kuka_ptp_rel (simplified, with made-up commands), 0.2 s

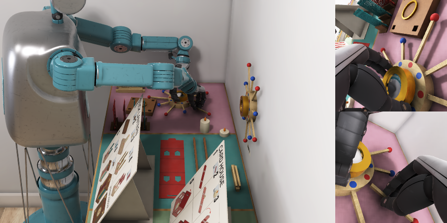R joints 91 7 -117 66 55 -31 60, 614 16 21, 6 4 -100, 87 48 7, 0, tips 15 39 123, 20 54 125, 4 54 125. L joints 71 6 -39 32 75 -96 -125, 569 101 39, 18 -19 -97, 72 69 0, 62, tips 15 -8 125, 21 -86 125, 4 -85 125. Torso joints 287. Base. Camera -51 -1600 1067, 27 81 -52, 95 -31 1

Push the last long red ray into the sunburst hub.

R: PTP_REL {A1 -0.06, A2 -0.41, A3 0.15, A4 -0.11, A5 0.47, A6 -0.35, A7 -0.16}
R: GRIP(0.0)
L: GRIP(47.9)
